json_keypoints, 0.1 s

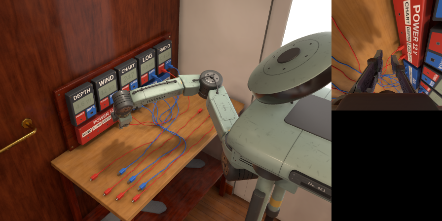R 803 10 932, 43 -31 -85, 80 -30 52, 20. Base. Camera -35 736 1832, 50 -62 -61, -78 -63 0
{"arm": {"points": [751.3, 47.6, 1033.1, 786.8, 15.7, 921.2, 818.9, 3.8, 941.9]}, "base": [0.0, 0.0, 0.000]}

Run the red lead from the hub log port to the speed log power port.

{"arm": {"points": [749.8, 79.7, 1028.9, 772.4, 68.3, 909.9, 808.4, 58.5, 924.4]}, "base": [0.1, 0.0, 0.000]}
